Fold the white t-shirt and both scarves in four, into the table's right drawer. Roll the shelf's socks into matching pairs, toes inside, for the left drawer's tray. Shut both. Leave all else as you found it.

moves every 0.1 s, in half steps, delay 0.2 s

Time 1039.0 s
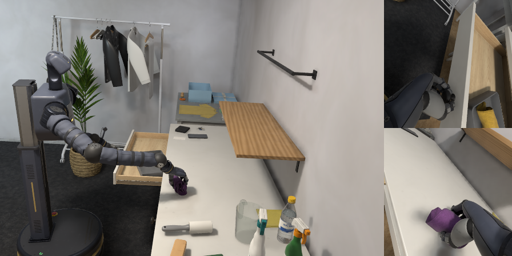C520 R494724630508599506582490557024t515527624i521566625m504566625r487567622l472568609e395663596 L390753779594528481506431428017t515469623i521438624m505436624r487438622l473437610e267711766

R497478510502500498500e493494491
R497476510502500496500t500501500
R497476510
R497478510500500498500t500501500
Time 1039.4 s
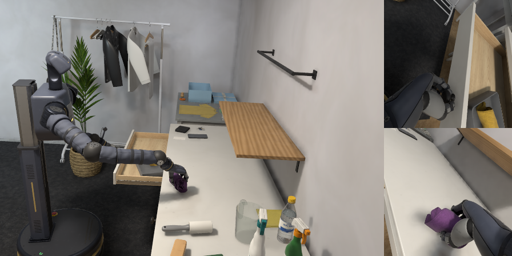C520 R494720631510599508581487557024t515527624i521566625m504566625r487567622l472568609e395660595 L390752779594528481506431428017t515468623i521438624m504436624r487438622l473437610e267711766

R497478512502500498500
R495480514502502498500
R492480517502500496500t500501500
R492480519
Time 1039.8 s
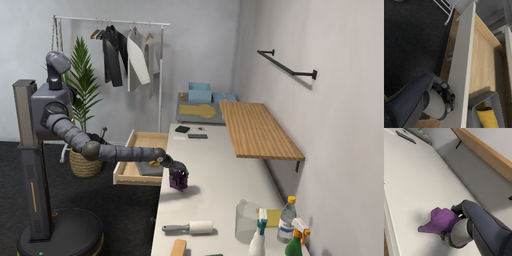C520 R494715632513599509581484556024t515528624i521566625m504566625r487567622l472568609e394659593 L390752779594528481506431428017t515468623i521438624m504436624r487438622l473437610e267711766

R490482521500500498500
R490482525502500498500
R490484525502500496500
R492488519
